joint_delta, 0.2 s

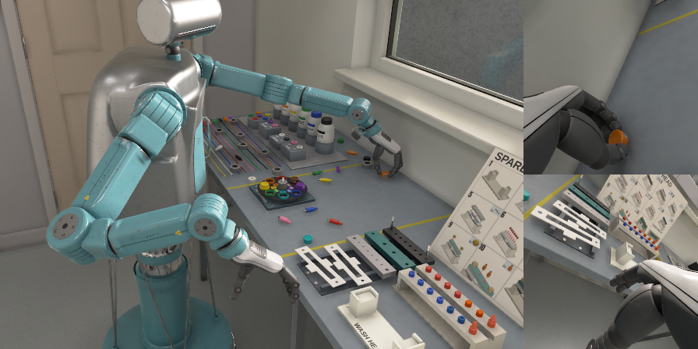R joints -33 42 54 126 65 -72 -5, 321 -495 59, 0 0 -100, 100 0 0, 96, tips 15 -12 123, 23 106 124, 6 106 125. L joints 82 12 -75 35 65 -46 11, 731 157 20, 0 0 -100, -97 25 0, 19, tips 15 -29 124, 24 -63 126, 6 -64 125. Torso joints 263. Base. Camera 302 -1274 725, 1 89 -45, 100 -1 1

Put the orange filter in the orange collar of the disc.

L498571480659441456632485t501494498i499504499m500504499 B500500500
